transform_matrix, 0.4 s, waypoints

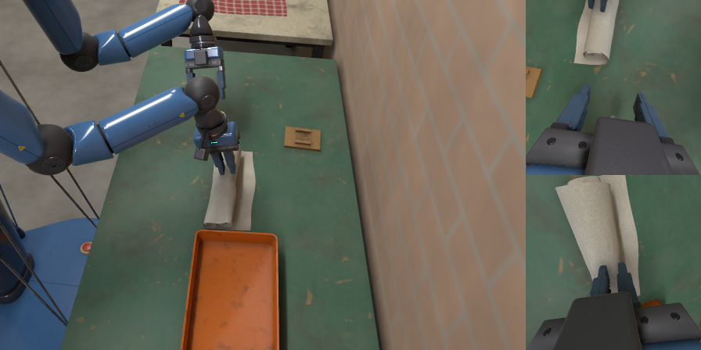R 557 61 847, 27 0 -96, 96 5 27, 16. L 475 274 885, 19 -61 -77, -98 -4 -21, 68. Camera 641 -739 1708, 0 68 -74, 99 9 8
right matrix: -0.047 0.963 0.265 0.557 0.999 0.048 0.001 0.061 -0.011 0.265 -0.964 0.847; gripper: 0.016
left matrix: -0.092 -0.977 0.190 0.475 -0.792 -0.044 -0.609 0.274 0.604 -0.207 -0.770 0.885; gripper: 0.068

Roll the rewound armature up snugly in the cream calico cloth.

right matrix: -0.047 0.963 0.265 0.555 0.999 0.049 0.001 0.061 -0.012 0.264 -0.964 0.857
left matrix: -0.092 -0.978 0.190 0.476 -0.791 -0.044 -0.610 0.274 0.604 -0.206 -0.770 0.885
